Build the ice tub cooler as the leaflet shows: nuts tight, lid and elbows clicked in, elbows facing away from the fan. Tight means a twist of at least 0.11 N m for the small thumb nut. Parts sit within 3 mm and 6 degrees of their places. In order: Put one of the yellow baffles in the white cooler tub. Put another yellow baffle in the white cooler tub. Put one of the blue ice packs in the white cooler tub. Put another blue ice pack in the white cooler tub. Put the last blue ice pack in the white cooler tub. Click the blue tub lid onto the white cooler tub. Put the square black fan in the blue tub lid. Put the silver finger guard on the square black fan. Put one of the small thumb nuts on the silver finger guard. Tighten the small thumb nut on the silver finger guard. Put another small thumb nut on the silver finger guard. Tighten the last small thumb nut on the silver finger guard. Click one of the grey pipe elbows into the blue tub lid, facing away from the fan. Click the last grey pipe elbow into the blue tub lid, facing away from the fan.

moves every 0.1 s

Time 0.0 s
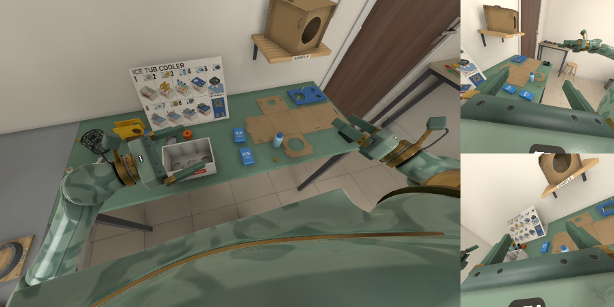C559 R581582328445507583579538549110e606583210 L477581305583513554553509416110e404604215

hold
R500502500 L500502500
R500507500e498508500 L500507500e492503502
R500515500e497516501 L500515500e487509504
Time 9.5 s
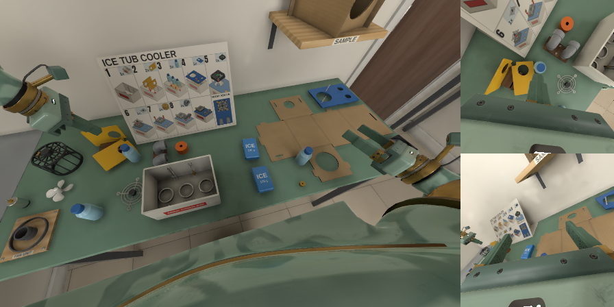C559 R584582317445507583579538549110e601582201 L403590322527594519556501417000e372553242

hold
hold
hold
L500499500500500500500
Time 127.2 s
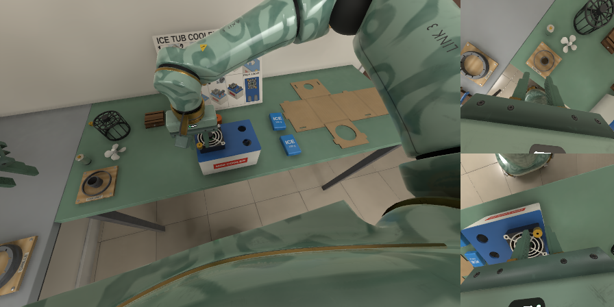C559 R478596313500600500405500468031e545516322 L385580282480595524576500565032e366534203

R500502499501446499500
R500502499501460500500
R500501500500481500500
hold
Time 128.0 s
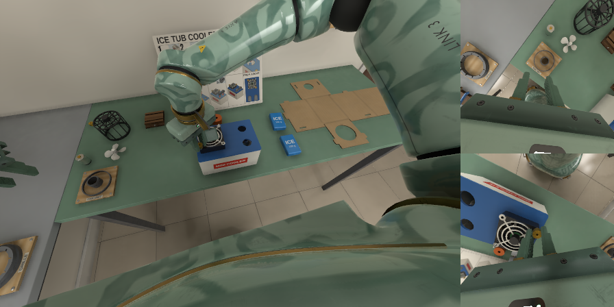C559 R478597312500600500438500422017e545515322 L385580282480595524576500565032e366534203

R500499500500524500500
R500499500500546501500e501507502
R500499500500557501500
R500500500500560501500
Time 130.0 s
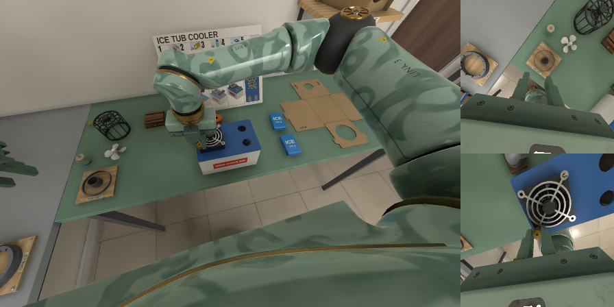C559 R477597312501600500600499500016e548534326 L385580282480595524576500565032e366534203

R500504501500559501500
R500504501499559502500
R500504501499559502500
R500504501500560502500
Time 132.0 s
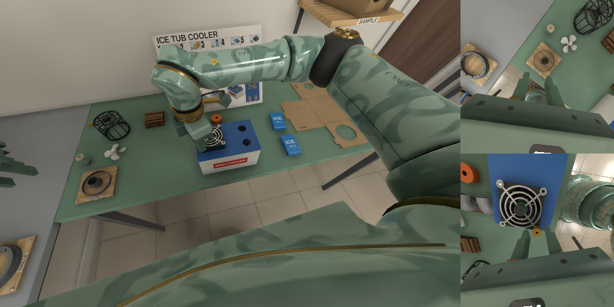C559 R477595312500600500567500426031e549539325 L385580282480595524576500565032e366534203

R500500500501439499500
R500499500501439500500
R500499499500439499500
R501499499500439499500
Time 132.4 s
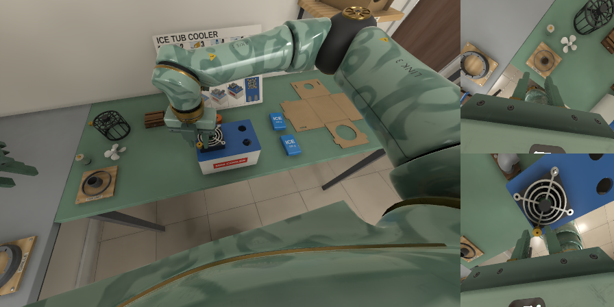C559 R477595312500600500600500506031e548532325 L385580282480595524576500565032e366534203

R500500499501439499500
R500500500501439499500
R500499500501439499500
R500499500500440499500
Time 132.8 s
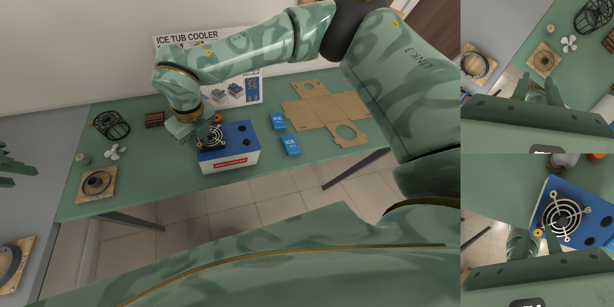C559 R477595312500600501558499582031e548526325 L385580282480595524576500565032e366534203

R501500499500440499500
R501499500500440499500e500493499
R500499499500439499500
R500499500501439500500
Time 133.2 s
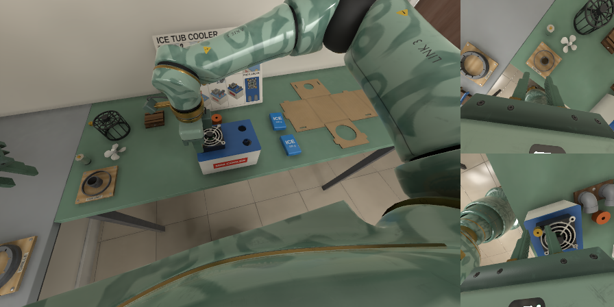C559 R477595312501600500473500596031e547522324 L385580282480595524576500565032e366534203

R500500499501439500500
R500500499501439499500
R500500499500439499500
R500499500500439499500
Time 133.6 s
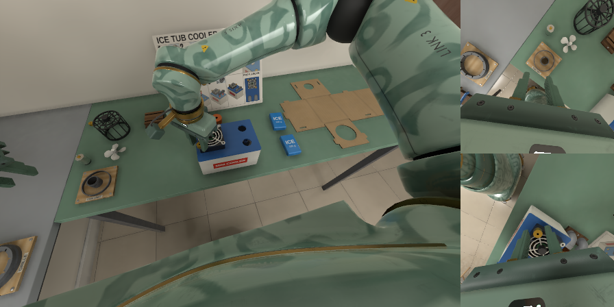C559 R477595312500600500408500539031e546519323 L385580282480595524576500565032e366534203

R501499500501439499500
R501499500501440499500
R500500500501440499500
R500501499500439499500
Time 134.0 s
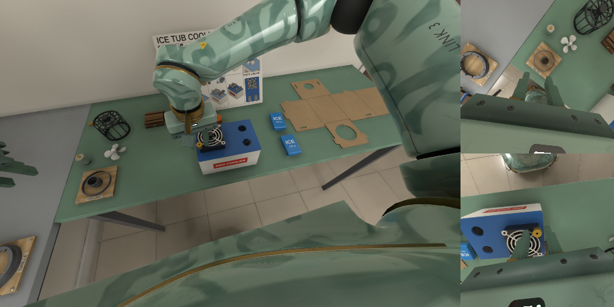C559 R477595313500600501411500454031e545515322 L385580282480595524576500565032e366534203

R500502499500443499500
R501501500501464499500
R500500500501486500500
R500499500500498500500
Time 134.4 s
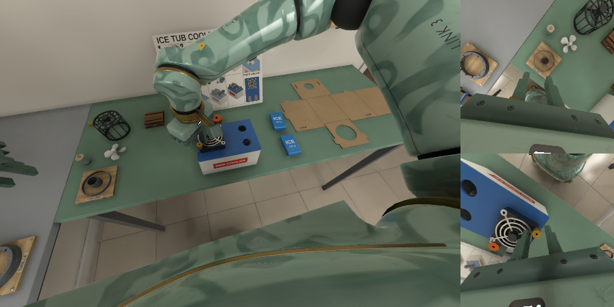C559 R477596312500600501449501414031e545514322 L385580282480595524576500565032e366534203

hold
R500500500500501500469
R500501500
R500502501500504500500
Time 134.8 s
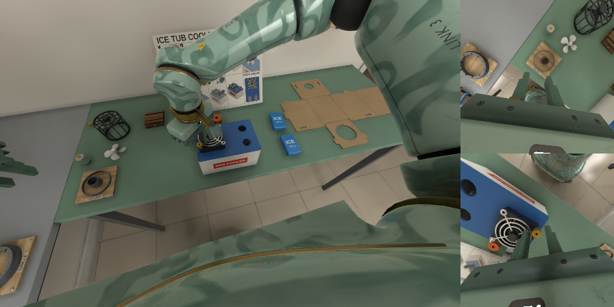C559 R477596313500600500448500414031e545514322 L385580282480595524576500565032e366534203

R500502502500524500500
R500501501500547501500
R500499500499558501500
R501500499499561501500
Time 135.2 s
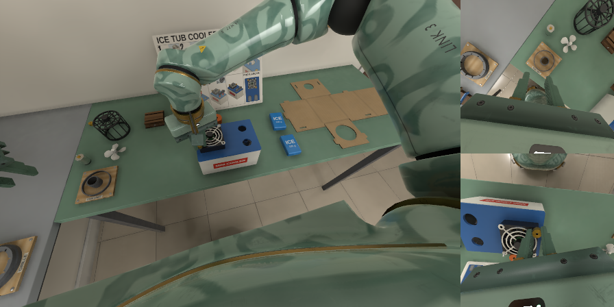C559 R477596313500600500411501455016e545516322 L385580282480595524576500565032e366534203

R500502499500561501500
R500504499500561501500
R500505499499560502500
R499505499499561502500
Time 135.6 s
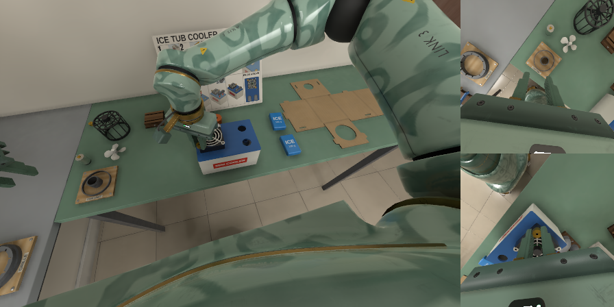C559 R477597313501600501409500542016e546519323 L385580282480595524576500565032e366534203

R499505500499561501500e502515503
R499505500500561501500e502516503
R499505500500561502500
R499505500500560502500
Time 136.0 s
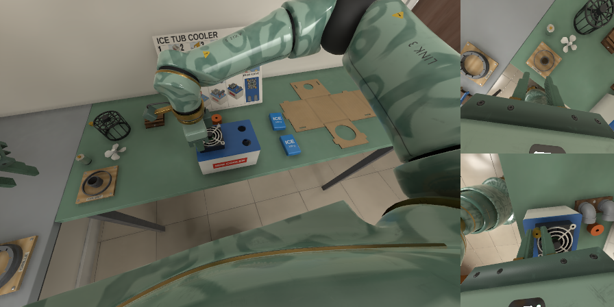C559 R477597313501600500476500597016e547524325 L385580282480595524576500565032e366534203

R499504501500561501500
R499504501500561501500
R499504501500561501500
R500504501500561502500
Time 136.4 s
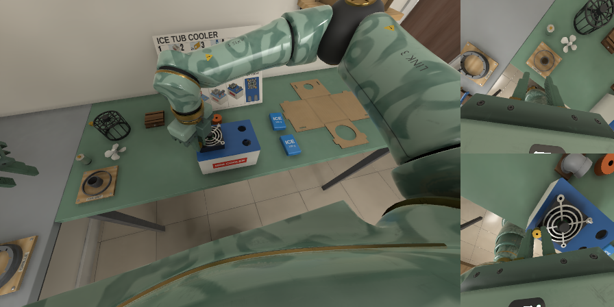C559 R477597313501600500560499580016e547529325 L385580282480595524576500565032e366534203

R500504501500561502500
R500504501499561501500
R500504502499561501500
R501504502499561501500
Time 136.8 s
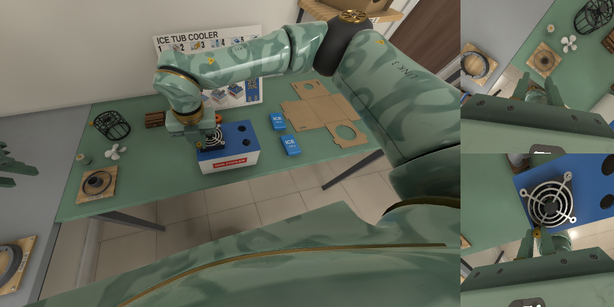C559 R477597313501600500600499503016e548535326 L385580282480595524576500565032e366534203

R501504502500561501500
R501504501500561501500
R501504501500561502500
R501503501499561502500
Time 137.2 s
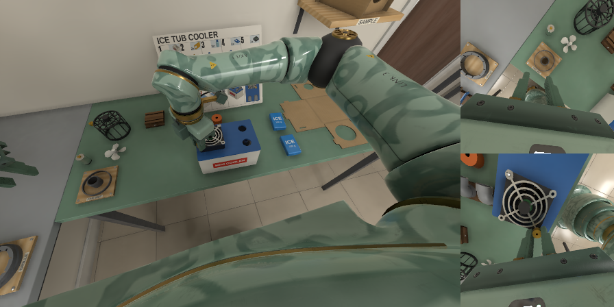C559 R477597313501600501566500425016e549541325 L385580282480595524576500565032e366534203

R502501501499561502500
R502498500500557501500
R501498500500536500500
R500498499500514500500
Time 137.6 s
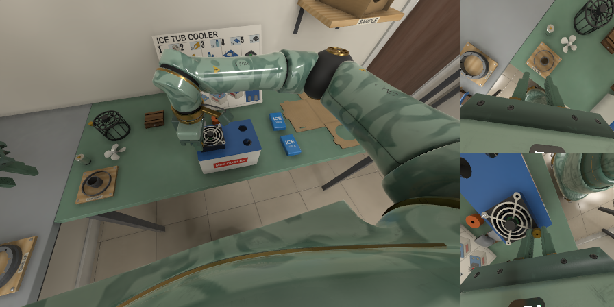C559 R477597313501600500496500400016e549547324 L385580282480595524576500565032e366534202

hold
hold
hold
R500496500500475500515
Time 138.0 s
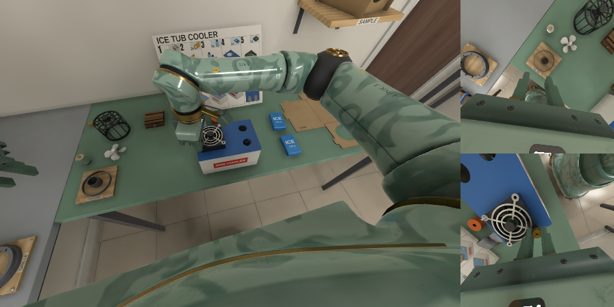C559 R477597313501600500494500400016e549547324 L385580282480595524576500565032e366534203

R500494499500450500500
R500494499501440499500
R500498499501440499500
R500500500501439499500
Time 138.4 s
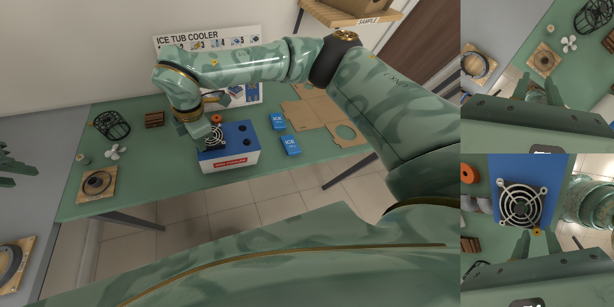C559 R477596313500600500567500426031e549540325 L385580282480595524576500565032e366534203

R501500500501439499500
R501499499501440499500
R500499499500440499500
R500500500500439499500e497489499
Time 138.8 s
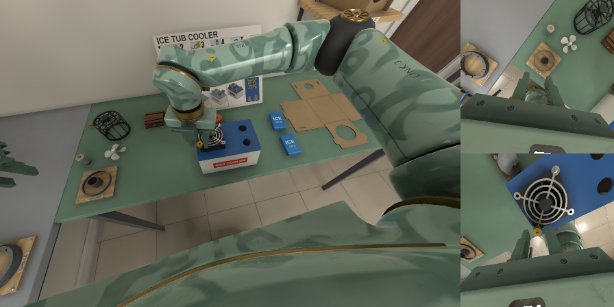C559 R477595313500600500600500505031e549533325 L385580282480595524576500565032e366534203

R500500500501439499500
R500499499501439499500
R501500499501440499500
R501500500501439499500
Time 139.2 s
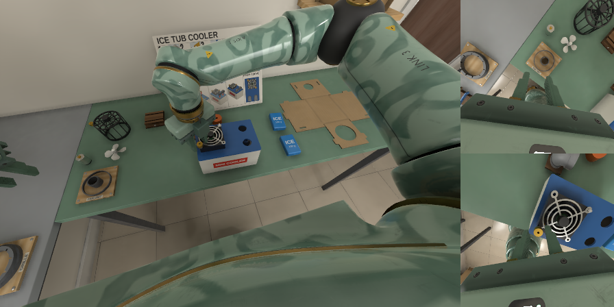C559 R477596313500600501558499581031e548528325 L385580282480595524576500565032e366534203

R500499500500440499500
R500499500500440499500
R500499500500439499500
R500500499501439499500
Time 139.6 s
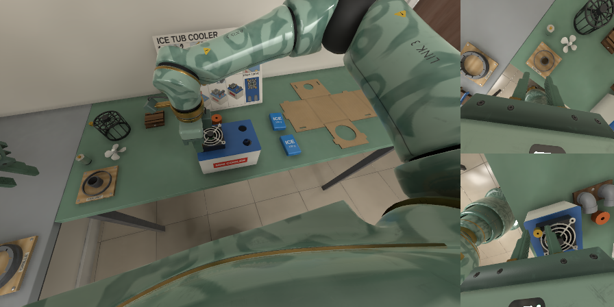C559 R477596313500600500474500596031e547523324 L385580282480595524576500565032e366534203

R500500499501440499500
R501500499500439499500
R501499500500439499500e500495499
R501499500500440499500
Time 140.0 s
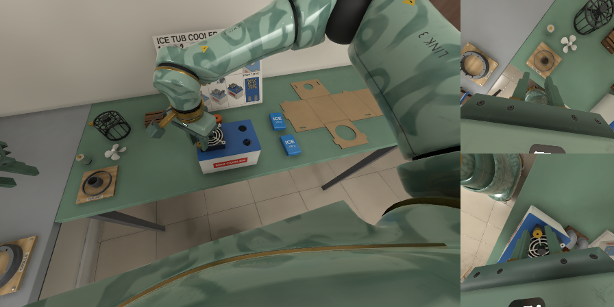C559 R477596313500600500408500540031e546519323 L385580282480595524576500565032e366534203

R500499500500440499500
R500499499501439499500
R500500499501439499500
R500501500500439499500
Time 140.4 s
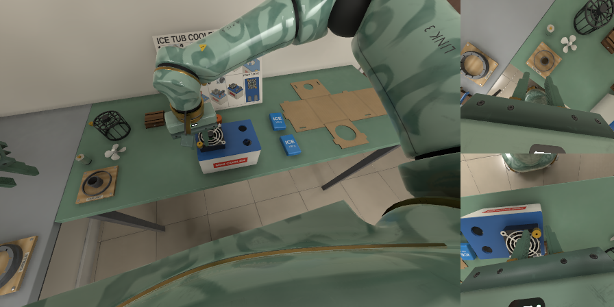C559 R477596313500600501411501454031e545516323 L385580282480595524576500565032e366534203

R500502500500444499500
R500502499500464500500
hold
R501499500500498500500
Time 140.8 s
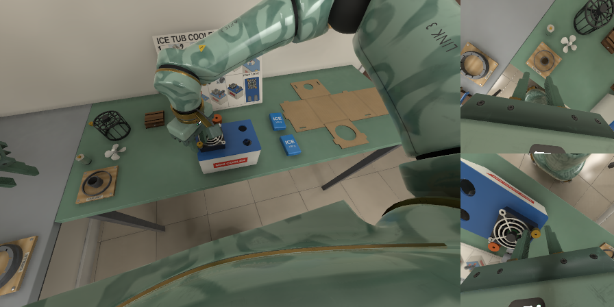C559 R477597313500600500448500415031e545515322 L385580282480595524576500565032e366534203

hold
hold
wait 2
R500500499
R500501499
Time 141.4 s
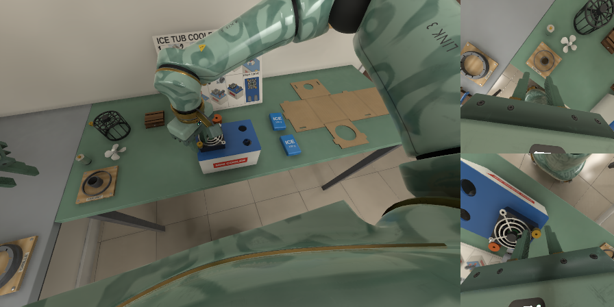C559 R477596313500600500447500415031e545515322 L385580282480595524576500565032e366534203

hold
R500500500
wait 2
R500499501500500500469
R500499502500504500500
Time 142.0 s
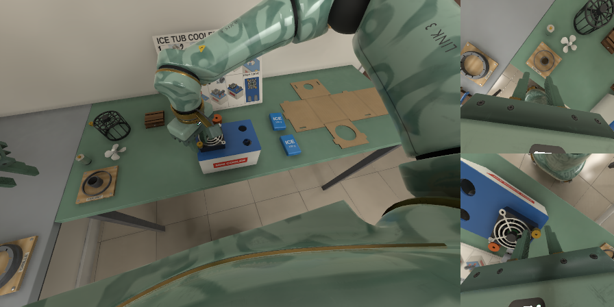C559 R477597313500600500447500415026e545515322 L385580282480595524576500565032e366534203

R500500502500525500500
R500500501500547501500
R501500500500558501500
R501500500500560501500
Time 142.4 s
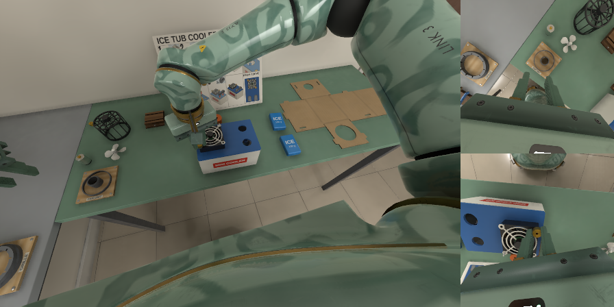C559 R477597314500600501410501456016e545517323 L385580282480595524576500565032e366534203

R500503499499561501500
R500505499499561501500
R500506499499561502500
R499506499499560502500
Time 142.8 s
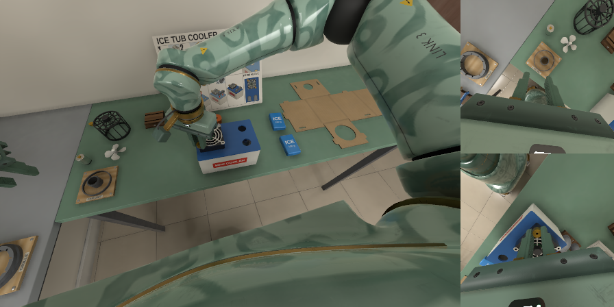C559 R477597314501600501410500544016e546520324 L385580282480595524576500565032e366534203

R499505500499560501500
R499505500499561501500
R499505500500561501500
R499505500500561502500e503517503
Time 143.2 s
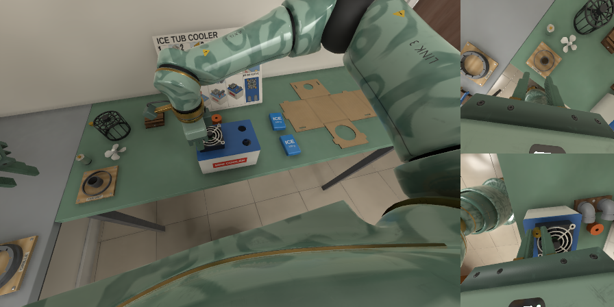C559 R477597314501600500477500597016e546524324 L385580282480595524576500565032e366534203

R499505500500561502500
R499505500500560502500
R499505500499560501500
R499505501499561501500
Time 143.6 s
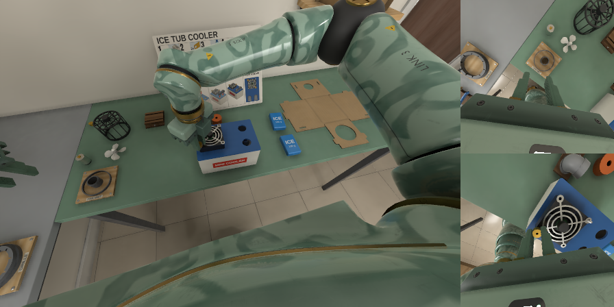C559 R477597314500600500561499580016e548529325 L385580282480595524576500565032e366534203

R499505501499561501500
R499505501500561501500
R499505501500561501500
R500505501500561502500
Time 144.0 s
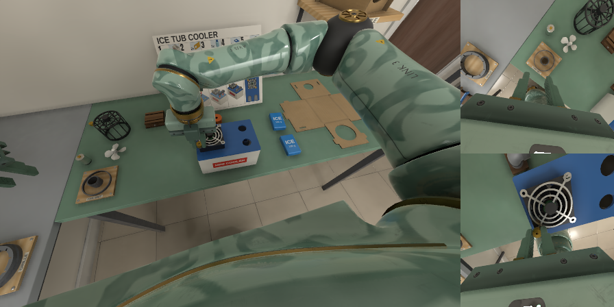C559 R477597313501600501600499502016e548534326 L385580282480595524576500565032e366534203

R500505501500561502500
R500505501499561502500
R500504501499561502500
R500504501499561502500
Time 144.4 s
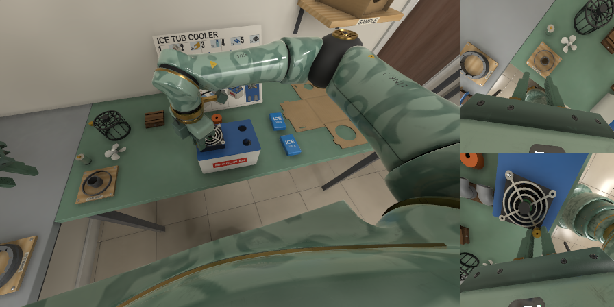C559 R477597313500600501565500424016e549541325 L385580282480595524576500565032e366534203

R500501500499561501500
R501499500500557501500
R501498500500536501500
hold
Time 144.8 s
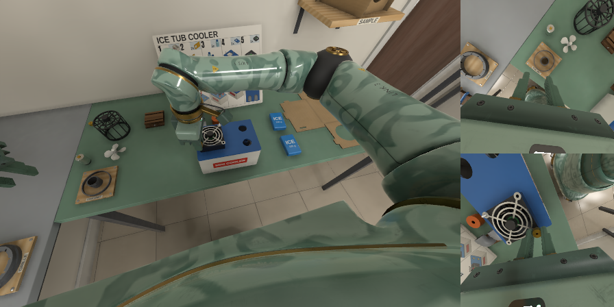C559 R477597313501600500495500400016e549547324 L385580282480595524576500565032e366534202

hold
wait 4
R500497500
hold
hold
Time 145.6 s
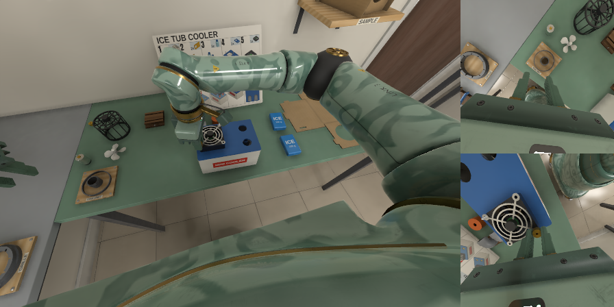C559 R477597313500600500494500400016e549547324 L385580282480595524576500565032e366534203

hold
R500496499501476500515
R500495499501451499500
R501496499501440498500
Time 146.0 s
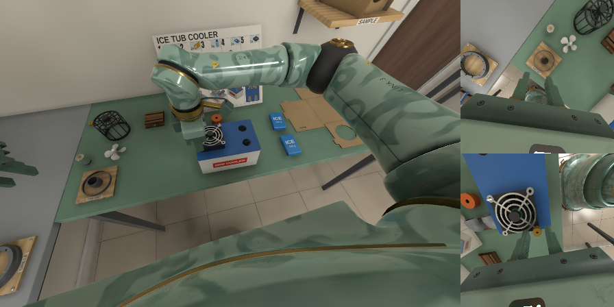C559 R477595313500600501528501404031e549543325 L385580282480595524576500565032e366534203

R501499499500440498500
R500500500500439499500
R500500500500439499500e500488500
R501499500501439499500
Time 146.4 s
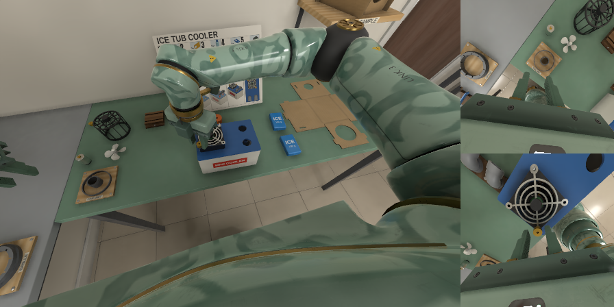C559 R477596314501600500596500472031e549537325 L385580282480595524576500565032e366534203

R501499499501440499500
R500500499500440499500
R500500500500440499500
R500499500501439499500
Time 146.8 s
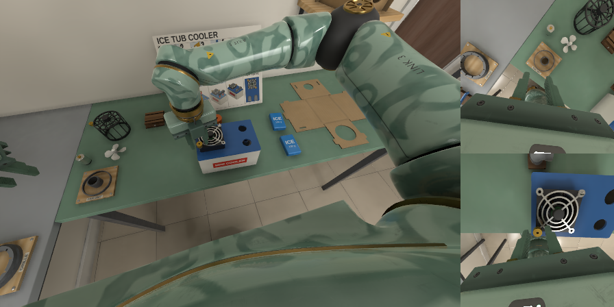C559 R477596314501600500583499556031e548531325 L385580282480595524576500565032e366534203

R501499499501439499500
R501499499500440499500
R500500500500439499500
R500500501500440500500
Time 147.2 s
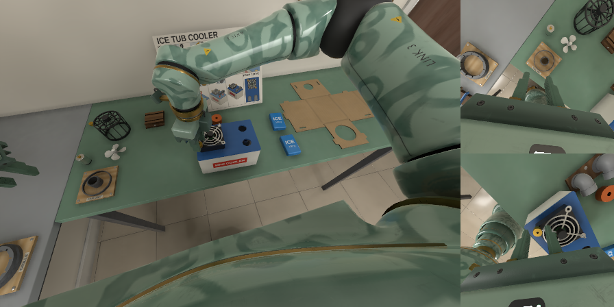C559 R477596314501600500508500600031e547525325 L385580282480595524576500565032e366534203

R500499500501439500500
R501499499501439499500
R501499500501440499500e499494499
R500500500500440499500
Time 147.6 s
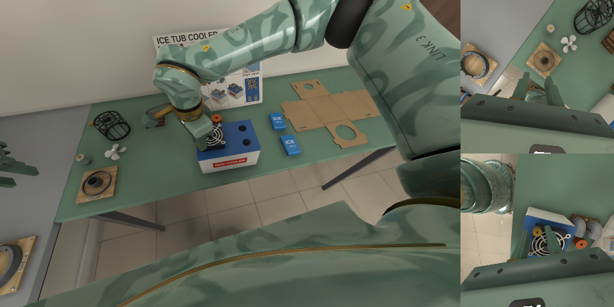C559 R477595314500600501428500569031e547521324 L385580282480595524576500565032e366534203

R500500500500439499500
R500499500501439499500
R500499499501440499500
R500499500501440499500
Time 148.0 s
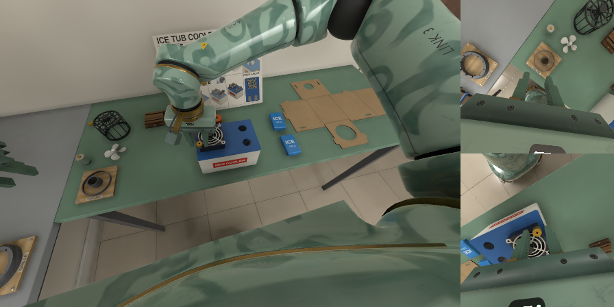C559 R477595314500600501401500488031e546518323 L385580282480595524576500565032e366534203

R501500500500439499500
R501501500500439499500
R500502500501444499500
R500501500501464499500
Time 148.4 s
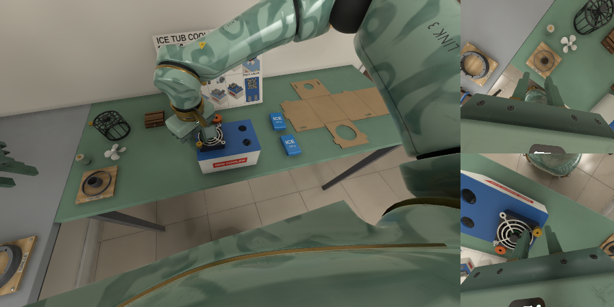C559 R477596314500600501442501418031e545515322 L385580282480595524576500565032e366534203

hold
R500500499500498500500
hold
R500500499500500500469
R500500500
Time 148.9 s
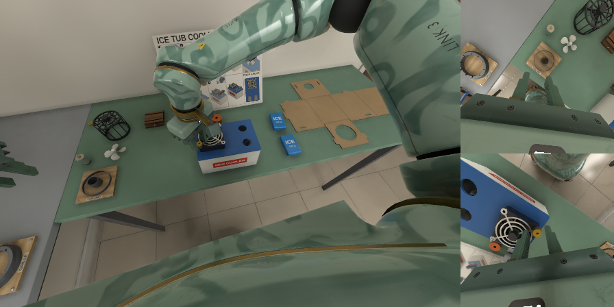C559 R477596314500600501446501416026e545515322 L385580282480595524576500565032e366534203

R500501500500504500500
R500502500500525501500
R500502500499547501500
R500502499499559501500
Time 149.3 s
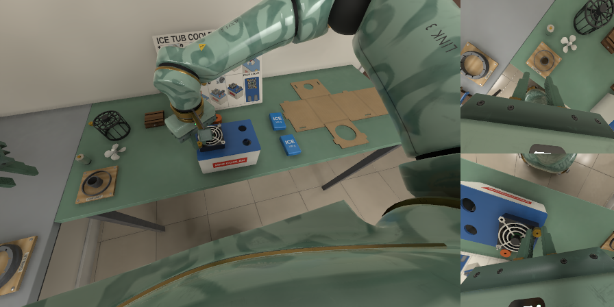C559 R477596314500600500421500438017e545516322 L385580282480595524576500565032e366534203

R500502499499562501500
R500504499499562501500
R500507499499562501500
R500507499499561501500
